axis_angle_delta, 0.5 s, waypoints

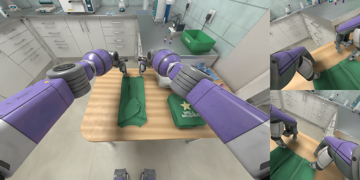R 707 -44 829, -16 23 -96, 98 11 -14, 15, tips 15 26 125, 15 68 125, 7 44 75, -10 41 66. L 711 75 823, -15 -23 -96, -99 3 14, 15, tips 15 -26 124, 15 -68 126, 7 -44 74, -10 -40 66. Base. Head 0 52. Camera 165 0 1311, 62 0 -79, 0 -100 0

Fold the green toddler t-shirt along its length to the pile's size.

right position: -1.7 -0.1 -0.2; rotation: 0.13 -0.99 -0.01 0.2; gripper: 1.5; thumb: 0.0 0.0 0.0; index: 0.0 0.0 0.0; middle: 0.0 0.0 0.0; ring: 0.0 0.0 0.0
left position: -2.3 0.3 0.4; rotation: -0.91 -0.41 0.03 0.5; gripper: 1.5; thumb: 0.0 0.0 0.0; index: 0.0 0.0 0.0; middle: 0.0 0.0 0.0; ring: 0.0 0.0 0.0
base: -0.1 0.0 0.0
